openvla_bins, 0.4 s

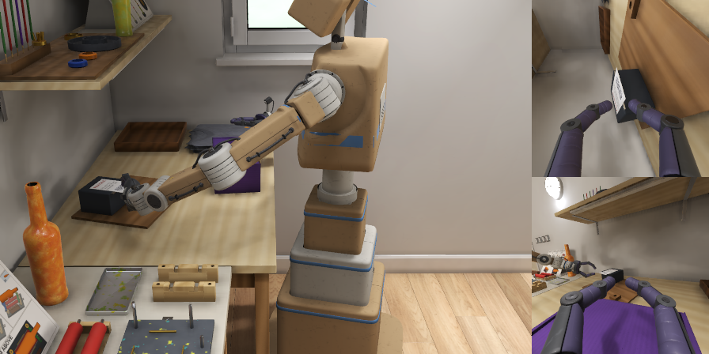R -105 -195 2048, -89 8 -46, -46 -24 85, 14, tips 0 -16 146, 0 15 147. L -422 41 1741, -43 -8 90, 14 98 15, 23, tips 0 20 146, 0 -20 146. Base. Camera 833, -1 -92 -40

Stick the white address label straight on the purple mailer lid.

128 128 128 128 128 128 29 128 128 128 128 128 128 123 128 139 128 128 128 49 128 128 128 128 128 128 128 128 128
